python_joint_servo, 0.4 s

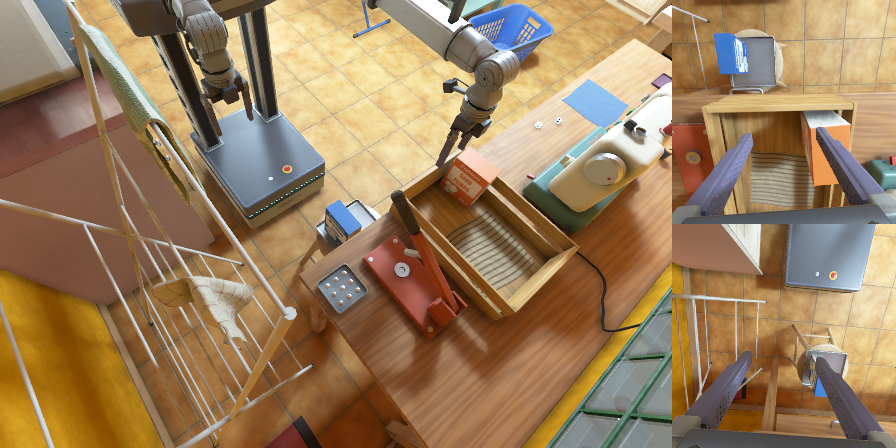R joints 8 2 9 0 -90 -8, 458 -227 968, 0 0 -100, 0 100 0, 80. L joints 0 198 198 0 -88 4, 855 168 968, 3 0 -100, -7 100 -1, 80. Torso joints 717. Camera 1064 -424 1613, -31 32 -89, 61 79 6
right.servo_j([0.139, 0.002, 0.009, 0.000, -1.572, -0.139])
right.gripper.move(0.080)
left.servo_j([0.000, 0.198, 0.198, 0.004, -1.538, 0.067])
left.gripper.move(0.080)
torso.move(0.717)

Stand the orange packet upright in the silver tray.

left.servo_j([0.076, 0.226, 0.226, 0.004, -1.562, 0.006])
